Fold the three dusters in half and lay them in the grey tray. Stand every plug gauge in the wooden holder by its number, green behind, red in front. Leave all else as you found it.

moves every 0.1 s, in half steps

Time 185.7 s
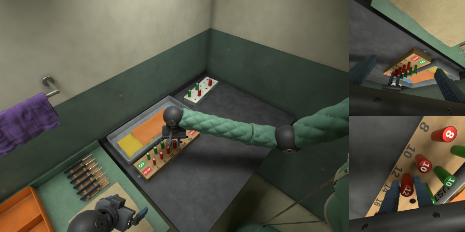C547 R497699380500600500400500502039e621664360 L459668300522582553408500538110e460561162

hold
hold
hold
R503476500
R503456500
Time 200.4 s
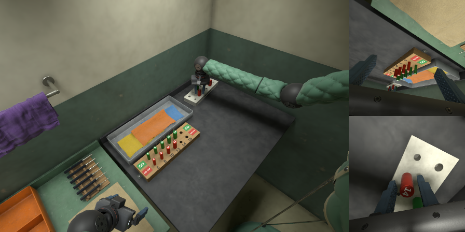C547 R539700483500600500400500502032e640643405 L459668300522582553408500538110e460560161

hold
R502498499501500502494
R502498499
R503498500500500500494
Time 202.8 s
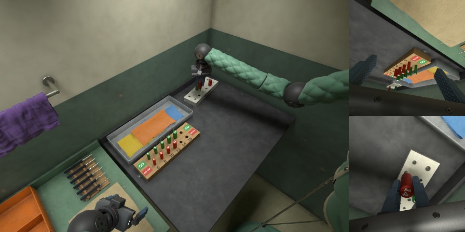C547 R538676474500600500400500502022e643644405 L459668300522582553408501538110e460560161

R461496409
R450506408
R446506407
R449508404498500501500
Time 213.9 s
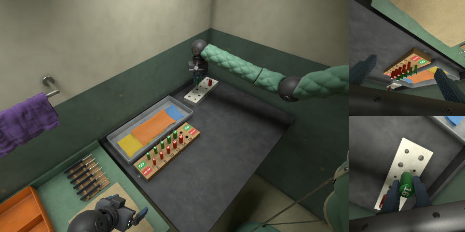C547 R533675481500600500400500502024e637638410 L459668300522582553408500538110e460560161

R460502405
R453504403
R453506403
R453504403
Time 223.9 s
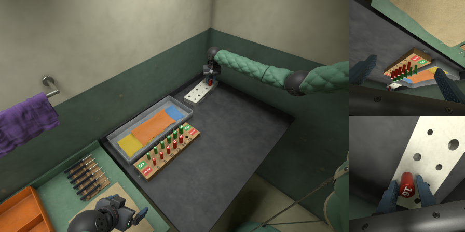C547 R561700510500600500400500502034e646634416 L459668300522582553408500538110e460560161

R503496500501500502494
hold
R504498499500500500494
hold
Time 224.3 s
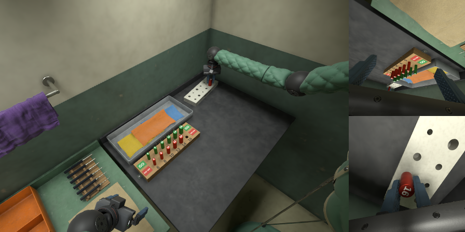C547 R561699510500600500400500502025e647635416 L459668300522582553408500538110e460560161

R502498499500500500494
hold
hold
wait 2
R503488500
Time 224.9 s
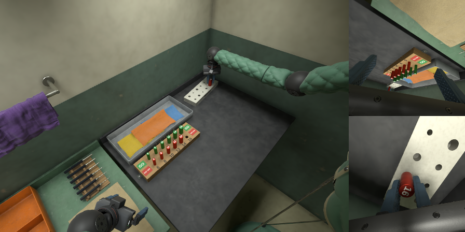C547 R561699509500600500400500502024e647635416 L459668300522582553408500538110e460560161

R503478500
R503464500
R502456499
R503440500
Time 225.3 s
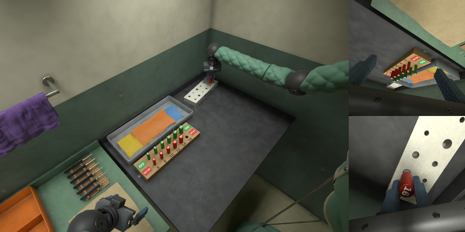C547 R561692509500600500400500502024e648634417 L459668300522582553408500538110e460560161

R503430497
R504428489
R503432476e507492508
R498448449e512506495
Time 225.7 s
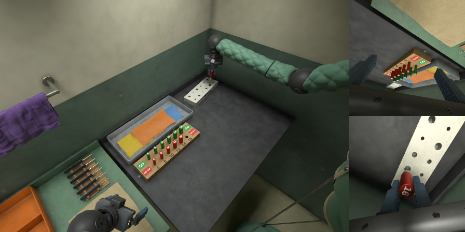C547 R561678506500600501400500502024e651633418 L459668300522582553408501538110e460560161

R490464424e510520481
R477482412e498528473
R462492416e482524473
R451500421e468522475
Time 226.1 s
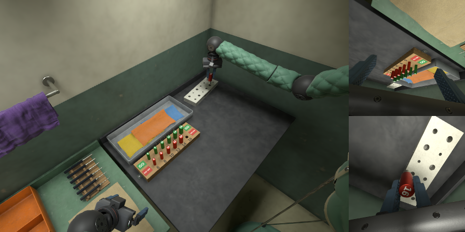C547 R555675489500600500400500502024e654638413 L459668300522582553408500538110e460560161

R444500419e462520475
R439502418
R438502416
R435500416
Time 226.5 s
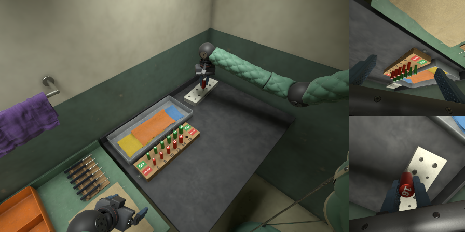C547 R543676475500600500400500502024e648643407 L459669300522582553408501538110e460560161

R433500413
R434500414498500501500
R438502416
R440504415
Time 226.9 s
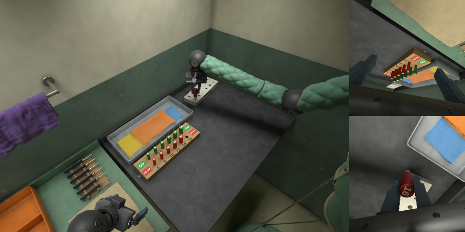C547 R529677457500600500400500502024e639648399 L459668300522582553408500538110e460560161

R448504418
R461504418e465514472
R471504414
R486508404
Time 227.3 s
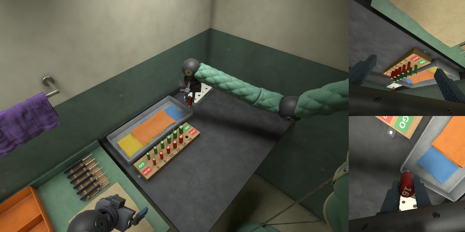C547 R519679437500600500400500502024e634652393 L459669300522582553408501538110e460560161

R498512391
R511514390
R512516389
R506518397
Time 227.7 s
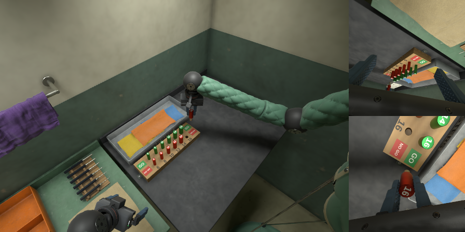C547 R520682415499600500400499502024e638659381 L459668300522582553408500538110e460560161

R498520409
R487522427
R477526440e478506474
R474526454
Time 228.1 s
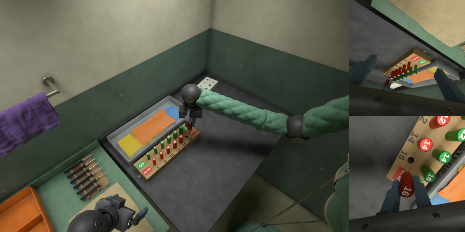C547 R517688400500600500400500502024e637663373 L459668300522582553408501538110e460561162

R475526461
R485516476
hold
hold
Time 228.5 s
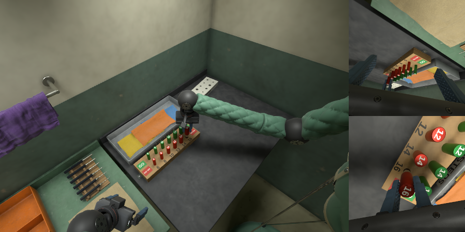C547 R514691396500600500400500502024e635664370 L459669300522582553408501538110e460560162

R503496500
hold
hold
R502500499
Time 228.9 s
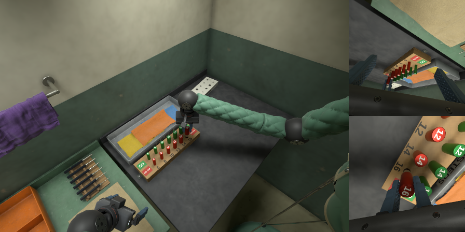C547 R513691396500600500400500502024e635664370 L459668300522582553408500538110e460560162

R502506499
R502508499
R503506500
R503504500
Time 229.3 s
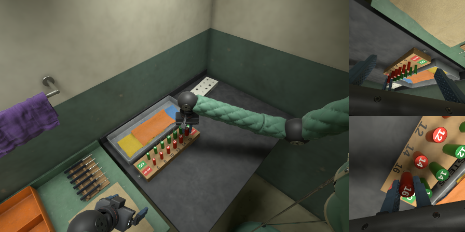C547 R513693396500600500400500502024e635664369 L459668300522582553408500538110e460560162

R503508500
R503512500
R503516500
R503518500
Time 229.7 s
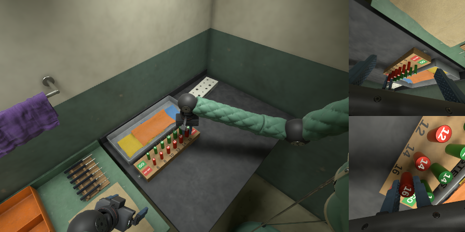C547 R513696396500600499400500502024e635664369 L459668300522582553408500538110e460560162

R503520500
R503512500
hold
hold
R503500500500500500522
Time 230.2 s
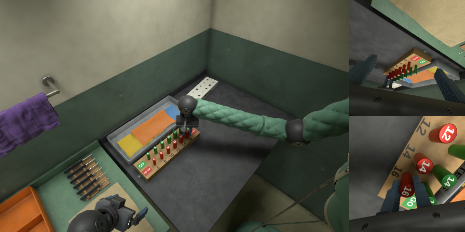C547 R513698396500600500400500502024e636664368 L459668300522582553408500538110e460560162

hold
hold
hold
hold
hold
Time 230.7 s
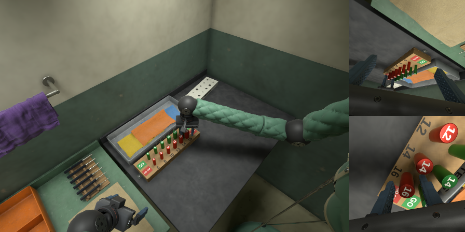C547 R513699396500600500400500502046e636665368 L459668300522582553408501538110e460560162

R503476500
R503454500
R502444499
R502450499
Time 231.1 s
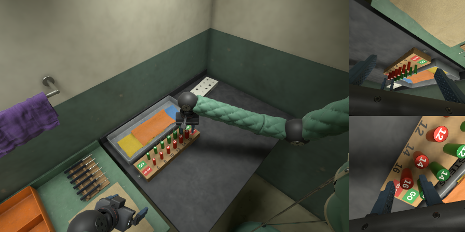C547 R513692396500600500400500502046e635664369 L459668300522582553408500538110e460560162

R503466500
R503484500
hold
hold
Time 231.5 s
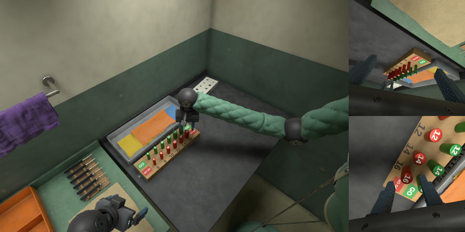C547 R513688396500600500400500502046e634664369 L459668300522582553408501538110e460560162

R533476514508500506540e529500515
R563452530515500514540e568502523
R584444539519500518540e592502527
R584450536519500518540
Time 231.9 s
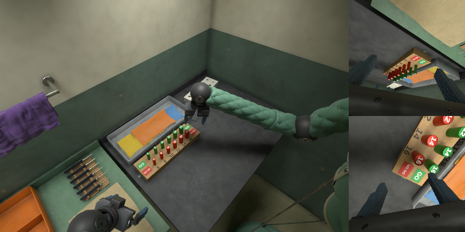C547 R525680402490599510401490502089e646664373 L459668300522582553408500538110e460560162

R587458536517500517532
R584466533516500515500
R587472533515500514500
R590476531513500512500
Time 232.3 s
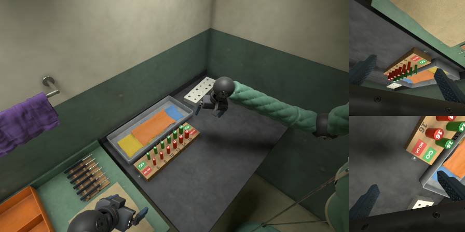C547 R543673409480596520402479500110e668664375 L459668300522582553408500538110e460561162

R594478530513502512500e604484508
R596480528513500512500
R601484529513500512500
R594488527512500511500
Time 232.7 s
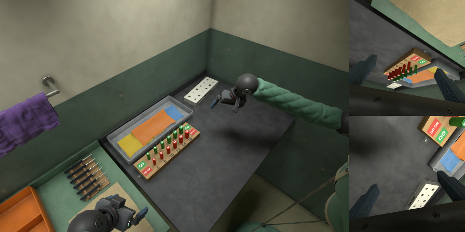C547 R562670415471591529404471498110e693660375 L459668300522582553408500538110e460561162

R561494516
hold
hold
R498500501500500500500
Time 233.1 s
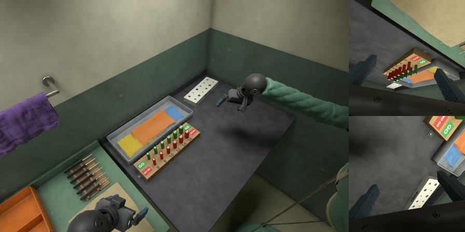C547 R567669416470590531405469497110e701657373 L459668300522582553408500538110e460561162

hold
hold
hold
hold
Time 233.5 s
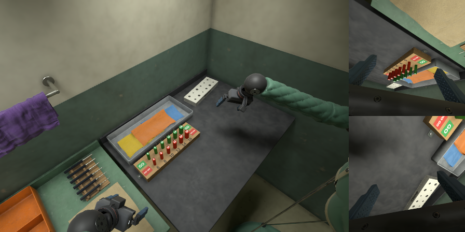C547 R567669416470590531405469497110e702657373 L459668300522582553408500538110e460561162

R504498499
hold
hold
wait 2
R504498499
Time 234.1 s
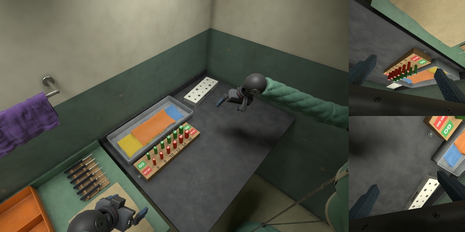C547 R567669416470590531405469497110e702657373 L459669300522582553408501538110e460561162

hold
hold
hold
hold
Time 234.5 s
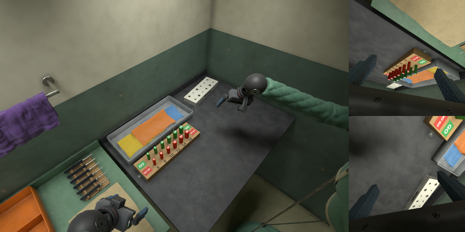C547 R567669416470590531405469497110e702657373 L459668300522582553408500538110e460561162

hold
hold
hold
hold
